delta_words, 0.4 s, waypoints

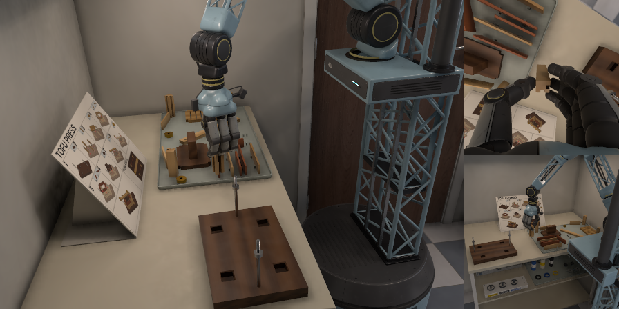R -67 536 1048, -1 100 0, 47 0 -88, 22, tips 0 -22 175, 30 20 178, 0 23 178, -30 20 178. Camera 687, -2 48 88, 100 4 0

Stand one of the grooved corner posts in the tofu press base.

R right 93 down 1 near 114 cw 8 tipright 1 close 14t500502500i500500500m500497499r500500500
